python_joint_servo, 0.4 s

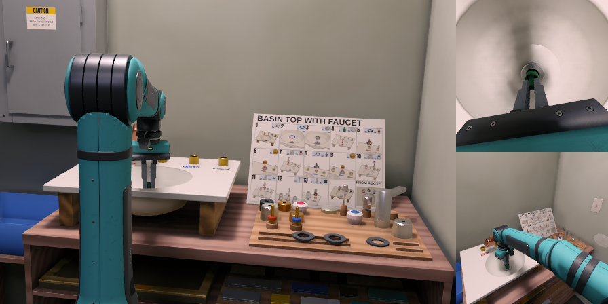R joints 1 -4 108 0 75 -13, 614 -4 916, 0 0 -100, -22 98 0, 11. Base. Camera -841 -192 1328, 98 -2 -21, -2 -100 3
arm.servo_j([0.010, -0.061, 1.888, 0.004, 1.312, -0.231])
arm.gripper.move(0.011)
base.move(0.000, 0.000, 0.000)

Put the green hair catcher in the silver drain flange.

arm.servo_j([0.010, -0.058, 1.907, 0.004, 1.291, -0.231])
arm.gripper.move(0.007)
